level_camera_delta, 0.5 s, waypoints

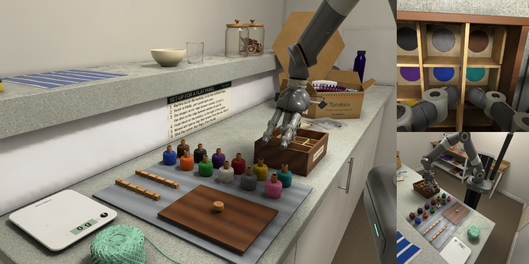R 299 351 974, -9 100 -4, -59 -9 -80, 9, tips 0 -17 175, 30 124 158, 0 15 178, -30 123 158. Base. Camera 442, 0 31 95, 100 1 0

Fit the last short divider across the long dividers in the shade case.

R500505500503501502499t500501500i500501498m500498500r500501499 B500500500
